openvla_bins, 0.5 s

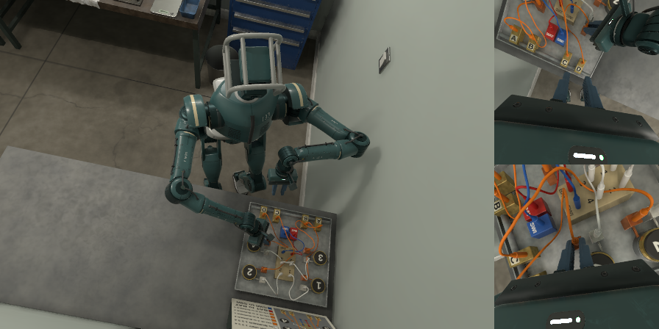R 91 342 1351, 43 55 71, -36 83 -42, 11. L 129 115 1253, -10 69 71, -99 0 -13, 26. Base. Camera 2203, 12 -41 -91

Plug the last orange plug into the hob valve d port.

127 132 135 128 128 128 0 128 128 128 128 128 128 61 128 128 128
